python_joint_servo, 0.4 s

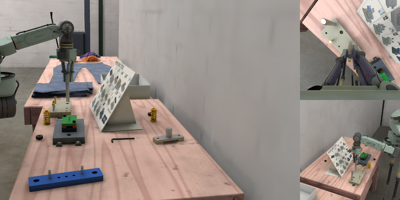R joints -89 110 70 94 -112 -107 141, 606 294 171, 0 0 -100, 45 -89 0, 14. Torso joints 603. Base. Camera -3 -1259 497, 56 79 -25, 82 -58 4
arm.servo_j([-1.548, 1.924, 1.223, 1.637, -1.959, -1.873, 2.464])
arm.gripper.move(0.014)
torso.move(0.603)
base.move(0.000, 0.000, 0.000)

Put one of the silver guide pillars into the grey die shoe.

arm.servo_j([-1.585, 1.959, 1.128, 1.881, -2.096, -1.839, 2.218])
arm.gripper.move(0.009)
